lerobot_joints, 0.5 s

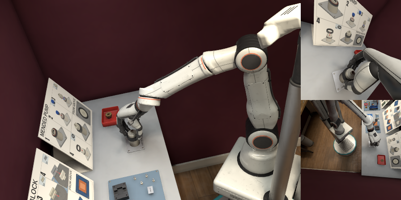R joints -22 4 120 -44 31 46, 592 168 69, 0 0 -100, 100 -9 0, 50, tips 21 30 176, 34 100 178, 9 102 178, -14 60 80, -31 60 73. Torso joints 423. Base. Camera -155 887 1069, 50 -60 -62, -82 -55 -14
{"j1.pos": -21.6, "j2.pos": 3.9, "j3.pos": 119.5, "j4.pos": -43.5, "j5.pos": 31.5, "j6.pos": 46.2, "grip.pos": 37, "thumb_x.pos": 21.1, "thumb_y.pos": 29.8, "thumb_z.pos": 176.1, "index_x.pos": 34.4, "index_y.pos": 100.1, "index_z.pos": 177.6, "middle_x.pos": 8.7, "middle_y.pos": 101.8, "middle_z.pos": 177.6, "ring_x.pos": -14.5, "ring_y.pos": 60.1, "ring_z.pos": 79.8, "little_x.pos": -31.1, "little_y.pos": 59.6, "little_z.pos": 72.6, "t1.pos": 423.0, "forward.pos": 0.0, "left.pos": 0.0, "turn_left.pos": 0.0}

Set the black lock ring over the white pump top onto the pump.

{"j1.pos": -30.4, "j2.pos": 13.6, "j3.pos": 107.3, "j4.pos": -62.4, "j5.pos": 68.5, "j6.pos": 81.7, "grip.pos": 26, "thumb_x.pos": 24.3, "thumb_y.pos": 59.3, "thumb_z.pos": 169.3, "index_x.pos": 31.5, "index_y.pos": 85.5, "index_z.pos": 175.0, "middle_x.pos": 8.0, "middle_y.pos": 86.8, "middle_z.pos": 173.6, "ring_x.pos": -14.8, "ring_y.pos": 60.5, "ring_z.pos": 79.4, "little_x.pos": -30.4, "little_y.pos": 59.5, "little_z.pos": 72.5, "t1.pos": 423.0, "forward.pos": 0.0, "left.pos": 0.0, "turn_left.pos": 0.0}
